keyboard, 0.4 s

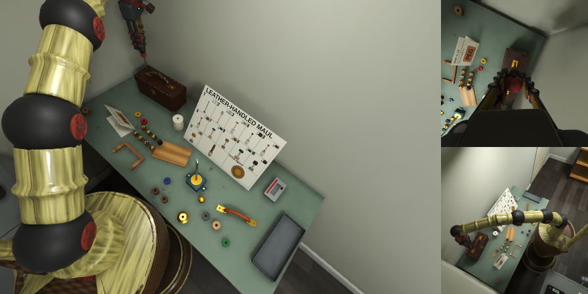R -293 589 848, -1 100 0, 25 0 97, 31. Base. Camera 886, 10 87 49, 99 -12 0

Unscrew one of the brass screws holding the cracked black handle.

> d2 r3 w1 q40 x9
